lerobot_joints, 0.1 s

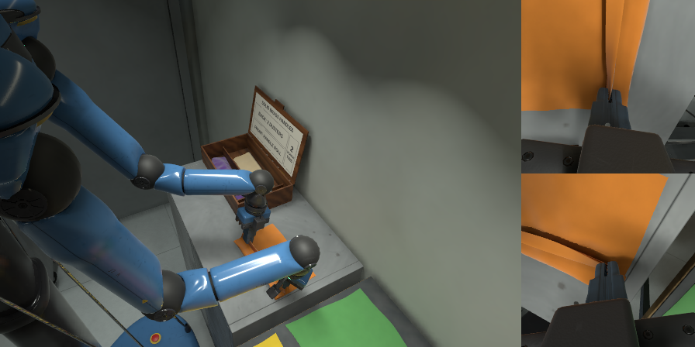R joints 11 10 87 16 -99 -40, 489 -230 41, 0 28 -96, 52 -82 -24, 2. L joints -30 26 63 7 -100 -60, 475 -39 40, -22 -1 -98, -98 1 22, 3. Torso joints 844. Base. Camera 177 -635 880, 38 66 -65, 87 -50 0
{"right_j1.pos": 10.6, "right_j2.pos": 9.6, "right_j3.pos": 86.9, "right_j4.pos": 16.1, "right_j5.pos": -99.2, "right_j6.pos": -39.6, "right_grip.pos": 2, "left_j1.pos": -29.7, "left_j2.pos": 26.2, "left_j3.pos": 63.2, "left_j4.pos": 6.8, "left_j5.pos": -99.8, "left_j6.pos": -60.1, "left_grip.pos": 3, "t1.pos": 844.4, "forward.pos": 0.0, "left.pos": 0.0, "turn_left.pos": 0.0}

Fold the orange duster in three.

{"right_j1.pos": 9.8, "right_j2.pos": 12.5, "right_j3.pos": 81.7, "right_j4.pos": 14.5, "right_j5.pos": -98.0, "right_j6.pos": -35.0, "right_grip.pos": 0, "left_j1.pos": -28.7, "left_j2.pos": 30.6, "left_j3.pos": 53.9, "left_j4.pos": 7.4, "left_j5.pos": -97.5, "left_j6.pos": -61.4, "left_grip.pos": 1, "t1.pos": 844.4, "forward.pos": 0.0, "left.pos": 0.0, "turn_left.pos": 0.0}
